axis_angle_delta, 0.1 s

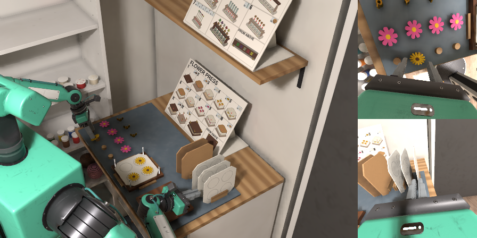R 586 -193 109, 92 -29 -26, -30 -96 0, 6. L 606 419 53, 13 -29 -95, -63 -76 14, 55. Base. Camera -283 -822 1366, 59 49 -64, 64 -77 0

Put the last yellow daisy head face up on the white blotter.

right position: 0.0 0.0 0.0; rotation: 1.00 -0.03 0.04 0.1; gripper: 0.8
left position: 0.2 -0.4 -1.2; rotation: 0.95 -0.30 -0.03 0.4
base: 0.0 0.0 0.0
